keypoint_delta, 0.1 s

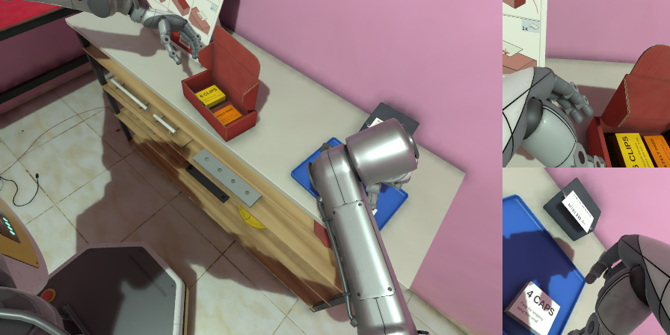R 316 494 270, 23 95 -21, 67 0 75, 44, tips 12 9 134, 17 92 136, 7 47 80, -11 43 71. L -138 512 694, 47 64 -60, -71 -13 -69, 53, tips 13 -16 134, 25 -86 135, 7 -86 135, -12 -86 131. Base. Camera 1372, 7 84 53, 100 -9 0

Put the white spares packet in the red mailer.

R499543500497499495503500502t500499500i500500500m500500499r500500500 L500500500497500497504501503t500500500i500500500m500500500r500500500 B500500500
